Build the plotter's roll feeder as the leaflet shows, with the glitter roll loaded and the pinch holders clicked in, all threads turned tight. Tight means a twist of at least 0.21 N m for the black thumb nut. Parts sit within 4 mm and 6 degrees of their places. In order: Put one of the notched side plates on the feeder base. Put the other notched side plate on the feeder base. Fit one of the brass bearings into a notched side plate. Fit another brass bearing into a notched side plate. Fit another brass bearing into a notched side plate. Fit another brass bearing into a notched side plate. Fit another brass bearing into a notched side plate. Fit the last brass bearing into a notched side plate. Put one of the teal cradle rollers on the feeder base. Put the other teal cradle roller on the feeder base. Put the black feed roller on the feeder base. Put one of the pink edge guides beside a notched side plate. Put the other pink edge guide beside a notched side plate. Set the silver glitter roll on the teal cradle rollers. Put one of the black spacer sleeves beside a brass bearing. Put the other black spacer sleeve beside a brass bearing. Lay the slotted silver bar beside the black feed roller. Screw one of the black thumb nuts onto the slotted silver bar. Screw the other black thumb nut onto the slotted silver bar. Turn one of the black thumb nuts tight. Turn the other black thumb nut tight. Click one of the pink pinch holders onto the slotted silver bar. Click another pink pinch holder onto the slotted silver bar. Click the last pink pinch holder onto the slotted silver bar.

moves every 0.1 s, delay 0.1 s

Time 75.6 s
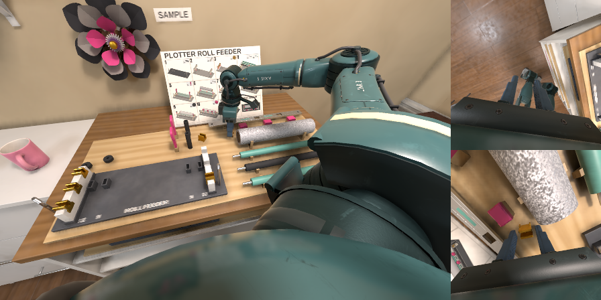C545 R505604381500600501486501401038e570533345 L390563224500600500541500591032e391533153 E455545

hold
hold
R500500500500500500462
hold
hold
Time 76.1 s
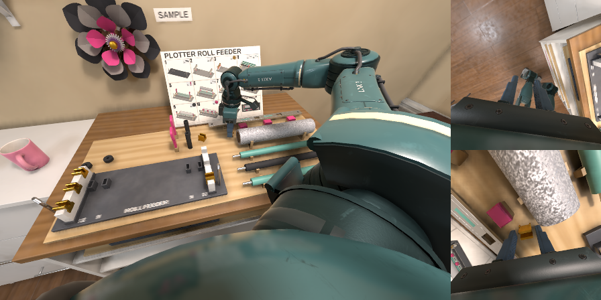C545 R505604381499600501486501401030e570534345 L390563224500600500541500591032e391533153 E455545

hold
hold
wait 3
R500495499500501500500
R499487497500502500500
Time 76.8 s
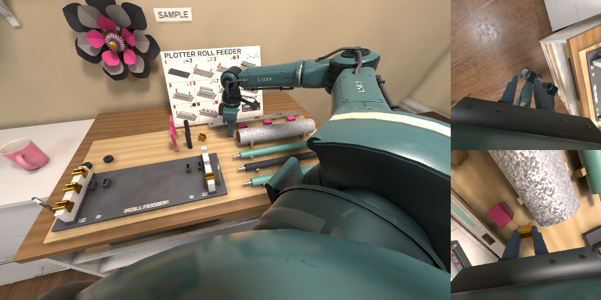C545 R505604381499600501486501401024e570534345 L390563224500600500541500591032e391533153 E455545

R495476489500507500500
R491467479500514500500
R487466466500523500500
R484471456500530500500
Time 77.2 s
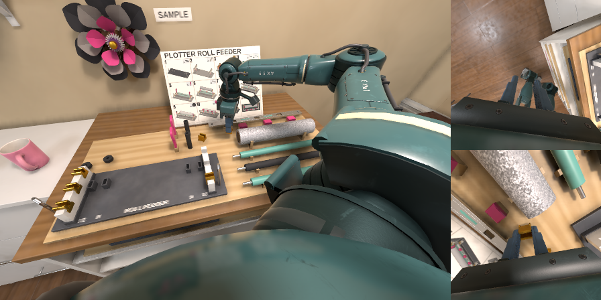C545 R504595376499600501475501403024e572532344 L390563224500600500541500591032e391533153 E455545

R481481449499534499500e496489501
R479491445499536500500
R479497443499538500500
R480500444499537500500
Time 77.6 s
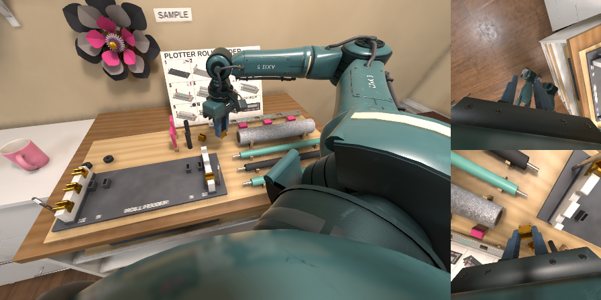C545 R495587352499600502428501430024e569528345 L390564224500600500541500591032e391533153 E455545

R482501451499533500500
R484500459499528500500
R489500471499520500500
R494500482499512500500
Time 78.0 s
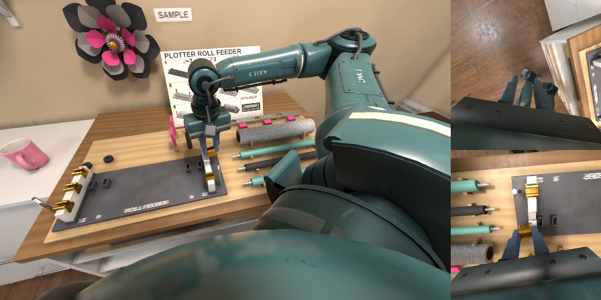C545 R489587335500600501406500465024e563526347 L390564224500600500541500591032e391533153 E455545

R497500491499506501500
hold
R500500500500500500500
R500500501
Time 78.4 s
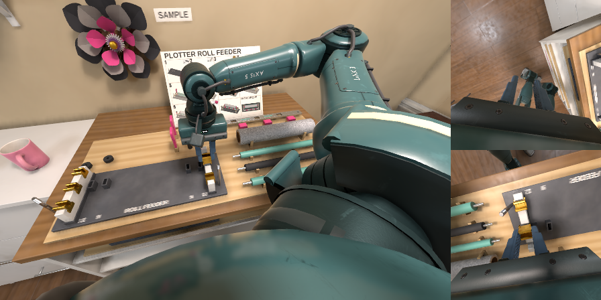C545 R487587330500600500403500476024e560525347 L390564224500600500541500591032e391533153 E455545

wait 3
R499502501501500500500
R499505501e498497500
R499508501501500501500
R500508500
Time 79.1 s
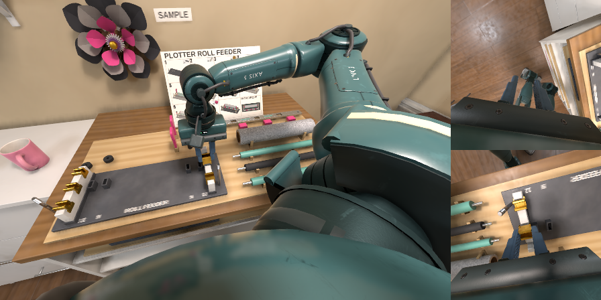C545 R487588330500600501403500476024e559524348 L390564224500600500541500591032e391533153 E455545

R501510500
R500512500
R500511500
R500507500
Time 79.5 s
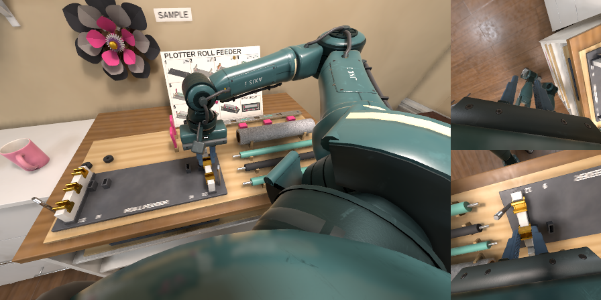C545 R487592330499600502403499476024e559525348 L390563224500600500541500591032e391533153 E455545

hold
hold
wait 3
R500502501500500500510
R500502501500500500508
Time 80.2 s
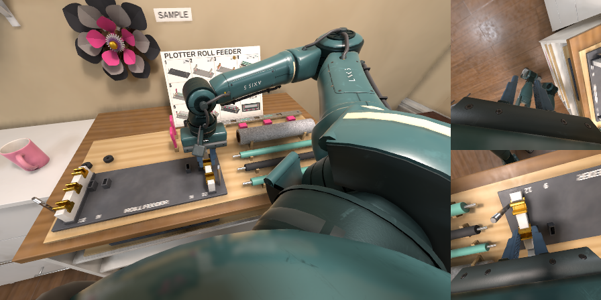C545 R487594330499600502403499476024e559526348 L390563224500600500541500591032e391533153 E455545

hold
hold
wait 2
R500488500
R499479501500501500500
